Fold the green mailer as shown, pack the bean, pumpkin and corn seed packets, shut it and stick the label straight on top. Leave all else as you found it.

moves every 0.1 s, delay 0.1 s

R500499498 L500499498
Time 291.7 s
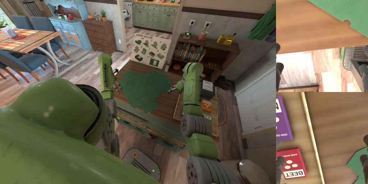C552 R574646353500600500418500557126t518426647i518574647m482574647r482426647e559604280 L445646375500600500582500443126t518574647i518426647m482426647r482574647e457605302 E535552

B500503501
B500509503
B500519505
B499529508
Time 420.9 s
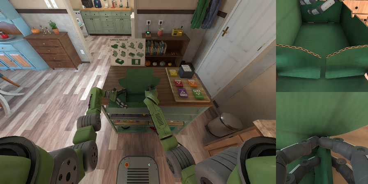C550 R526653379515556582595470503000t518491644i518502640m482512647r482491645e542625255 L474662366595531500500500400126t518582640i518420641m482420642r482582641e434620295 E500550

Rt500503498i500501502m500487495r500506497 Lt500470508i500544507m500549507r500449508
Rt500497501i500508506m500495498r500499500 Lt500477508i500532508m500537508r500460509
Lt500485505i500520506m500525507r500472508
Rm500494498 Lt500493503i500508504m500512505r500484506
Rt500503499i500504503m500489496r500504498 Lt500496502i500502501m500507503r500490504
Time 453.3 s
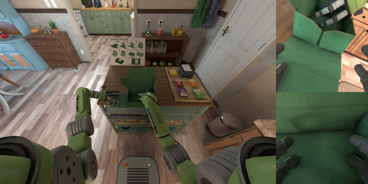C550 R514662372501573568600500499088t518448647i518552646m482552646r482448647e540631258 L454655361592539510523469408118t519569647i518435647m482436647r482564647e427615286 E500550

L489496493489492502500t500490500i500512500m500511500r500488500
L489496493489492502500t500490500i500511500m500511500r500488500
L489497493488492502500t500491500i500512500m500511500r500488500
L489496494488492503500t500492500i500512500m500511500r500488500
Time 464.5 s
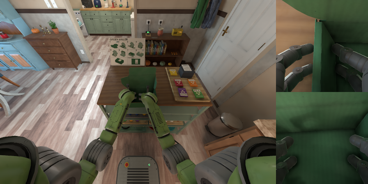C550 R515662372501573568600500499088t518448647i518552646m482552647r482448646e539631258 L478661373499577563600499503026t519522646i518480645m482481644r482530645e453620261 E500550

Lr500498499
hold
Lr500497499
Lt499496500i500503501m500500503r500502502
hold
Lt500501500
Li500504501m500504501r500501501
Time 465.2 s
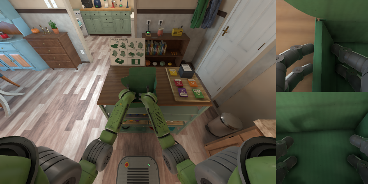C550 R514662372501574568600500499088t518448647i518552646m482552647r482448646e539631258 L478662373499577563600500503023t518521647i518482646m482480646r482531646e453620261 E500550

Rr500495500 L499500500t500501500i500505500m500505500
Li500505500m500506500
Li500500499m500506500
Lm500503500
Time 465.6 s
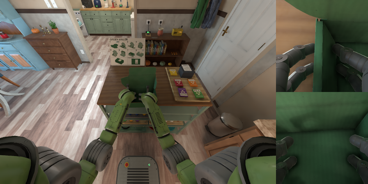C550 R514662372501573568600500499088t518448647i518552646m482552647r482448646e539631258 L478661373499577563600500503022t519523647i518485647m482484647r482533647e453620261 E500550

Rr500494501 Lt500486495i500520491m500519491r500479494
Lt500472487i500538478m500536477r500460484
Lt500465480i500547466m500546464r500452474
L502499500500500500500t500471483i500543467m500543466r500462479
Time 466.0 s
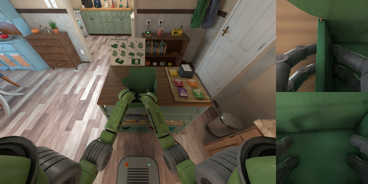C550 R515662372501574568600500499088t518448647i518552646m482553647r482449647e540631258 L477662373498577563600500503011t518516645i518489645m482490646r482521644e454620261 E500550

Lt500475485i500538471m500538470r500471483
Rm500498500r500492500 L504497500i500537472m500537471
hold
Rr500492499
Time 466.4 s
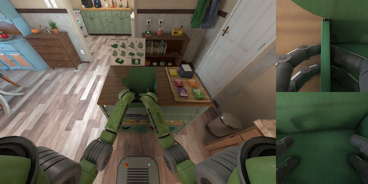C550 R515662371500574568600500499088t518448647i518552646m482554646r482449647e540631258 L477662373498578563600501503003t518512643i518494643m482494644r482513641e454620261 E500550

Rm500498500r500491499
Rm500497501 L503497500
L502497500500500498500
Rm500497501r500491500 L501496500
Rm500497501 L501496500500500498500
Lt500475486r500470482
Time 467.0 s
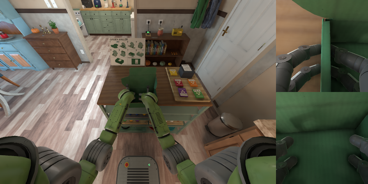C550 R515662371501574568600500499087t518448647i518552646m482553646r482448646e540631258 L477662373498578563600500503003t518512643i518494643m482494644r482513641e453620261 E500550

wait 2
Rm500497501 Lt500480489i500532478m500532478r500475486
L502496500t500483492i500528483m500528483r500479490
Lt500486493i500525485m500525485r500483491
Rm500497500 L502496500t500487494i500523487m500523486r500485492
L502492501503500499500t500489495i500521489m500520488r500487493
L502486503507500499500t500490496i500519491m500519490r500488495
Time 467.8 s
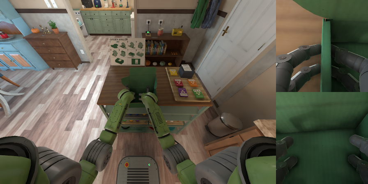C550 R515662371501574568600500499087t518448647i518552646m482553647r482448647e540631258 L477662373499578563600499503004t518513644i518494643m482494644r482513642e453620261 E500550

L502479505511500499500i500518491m500518490r500489495
Rm500497500r500491500 L502474506513500499500t501491496i500516492m500516492r500490496
Rm500501500 L502472506514500498500t501492496i500512493m500513493r500493497
Rr500491500 L502467506514500498500t501493497i500508496m500510495r500496498
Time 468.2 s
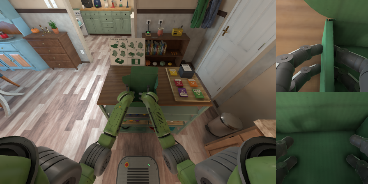C550 R514660372499573568600503498087t518448647i518552646m482550647r482448646e540631258 L477658374499570572600499503005t518516645i518495644m482493644r482514642e452622257 E500550

Rm500502500 L501471505512500499500t500494498i500505497m500508496r500498499
hold
Rm500502500 Lt500496498i500508495r500496498
L502501502t500504503i500486504m500490502r500501505
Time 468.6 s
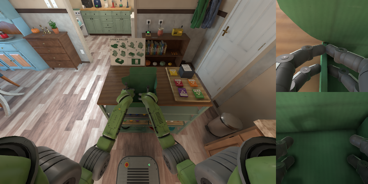C550 R515662372501573568600500499088t518448647i518552646m482552646r482443647e540631258 L477650376500561580600497503000t518512644i518498642m482493645r482515642e452623254 E500550

Rr500498500 Lm500488503r500502506
Rr500499500 Lm500487503r500502506
Rr500501500 Li500494502m500494501r500500501
Rr500502500 Lm500501500
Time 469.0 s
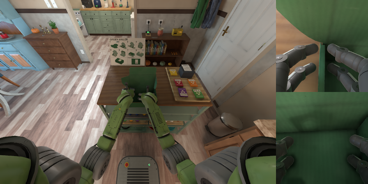C550 R514662372501573568600500499087t518448647i518552646m482551646r482442646e539631258 L477650376500560580600497503014t518516647i518485646m482481647r482517648e451623255 E500550

Rr500503500
Rm500501501r500504500 L500499499r500500499
Rm500501501r500505501
Rr500506501
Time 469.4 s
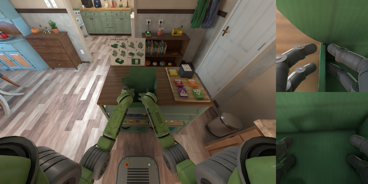C550 R514662372501573568600500499087t518448647i518552646m482552646r482443646e540631258 L477650376500560580600497503016t518516647i518484647m482483647r482516647e452623255 E500550

R501500499500500500500r500506501
Rr500507501
R501500500r500507501
Rm500499500r500506501
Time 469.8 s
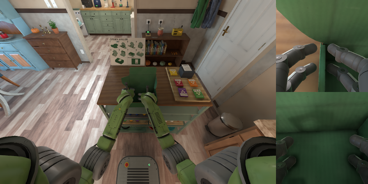C550 R514662372501573568600500499087t518448647i518552646m482553647r482446646e539631258 L477650376500560580600497503016t518516647i518484647m482484647r482516646e451623254 E500550

hold
R502501499e501494499 Le500494500
R503506498499500500500r500504500
R505511497r500503500 L500500498
R505513496498500500500 L500501498500499499500
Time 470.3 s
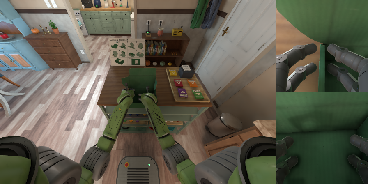C550 R514664372501573568600500499088t518448647i518552646m482552647r482449647e540632258 L477652376500560580600497503016t518516647i518484647m482484647r482516646e451623254 E500550

hold
Rm500501500r500503500 L501500500500500500500
hold
L501500500t500498500i500502500m500503500r500499500
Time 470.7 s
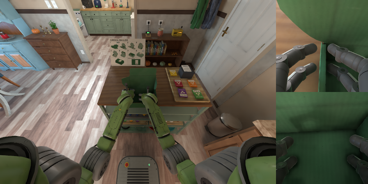C550 R515664372501573568600500499088t518448647i518552646m482551646r482448647e540632258 L477652376500560580600496503016t518516647i518484647m482484647r482516646e452623254 E500550

Rm500502500 Lt500494500i500505500m500506500r500495500
hold
Rm500503501 Lt500494500i500505500m500506500r500495500
Lt500494500i500505500m500506500r500499500
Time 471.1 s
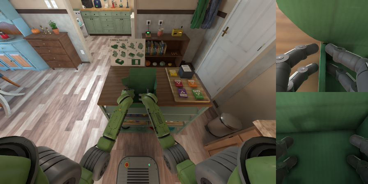C550 R515664372501573568600500499088t518448647i518552646m482551646r482448646e540632258 L477652376500560580600496503007t518511647i518488647m482488647r482513647e451623254 E500550

Lt500494500i500505500m500502499r500500499
Li500505500m500501499
Lt500497498i500504498m500507497r500494498
Rm500504501 Lt500492495i500513493m500517493r500484494
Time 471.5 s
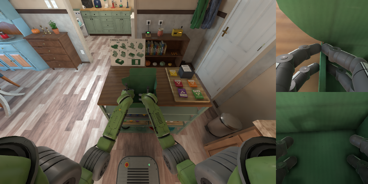C550 R515664372501573568600500499088t518448647i518552646m482551646r482448646e540632258 L477652376500560580600496503000t518505647i518492647m482489647r482514646e452623254 E500550

Lt500497498i500504497m500508497r500493498
hold
L502499500500500505500
Rm500505500 L503500500500500510500
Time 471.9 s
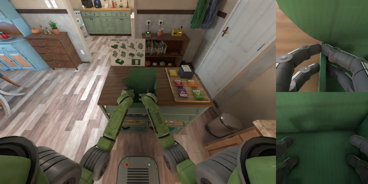C550 R515664372501573568600500499088t518448647i518552646m482551647r482448646e540632258 L477652376499560580600497503000t518505646i518492646m482491647r482512647e452623254 E500550

Rr500503501 L504501500499500514500
L504501500499500515500
L503501500499500515500
L503502500500500514500
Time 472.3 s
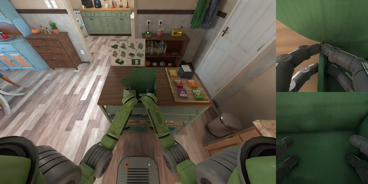C550 R515664372501573568600500499088t518448647i518552646m482551647r482448647e540632258 L478652376488559580599516503000t518505646i518492646m482491647r482512646e454623257 E500550

Rm500506500 L502502500500500510500
L501501500500500505500
Lt500498498
Rm500507499
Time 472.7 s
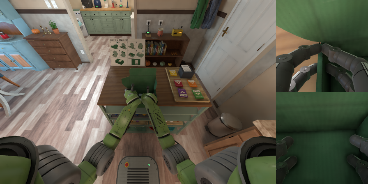C550 R515664372501573568600500499088t518448647i518552646m482551647r482448647e540632258 L478652376481558580596527503000t518505646i518492646m482491647r482513646e455623258 E500550

Lt500498499
L500501500500503500500
L500501500500507500500
Rm500507500 L500500500500510501500
L500500500500511501500
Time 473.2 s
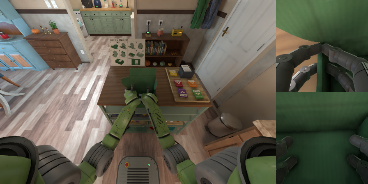C550 R515664372501573568600500499088t518448647i518552646m482551646r482448647e540632258 L478652376485558580596527499000t518506646i518493646m482491647r482513646e454624257 E500550

L500500500500511500500
Rm500507500 L501500500500510500500
L501500500500507500500
Rm500507500r500502500
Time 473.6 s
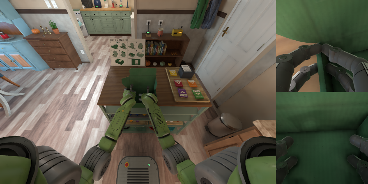C550 R515664372501573568600500499088t518448647i518552646m482552646r482449647e540632258 L479652376497558582595527485000t518505646i518493646m482491647r482513647e452624254 E500550

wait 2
Rr500501500
hold
Rr500501501 L502500501
L503500501
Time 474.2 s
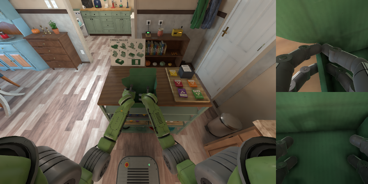C550 R515664372501573568600500499088t518448647i518552646m482552646r482449646e540632258 L479652376499558582595527482000t518505646i518493646m482491647r482513647e452624254 E500550

hold
L502500501
Rm500507500 L502500501500501500500
Rr500500501
L502504501
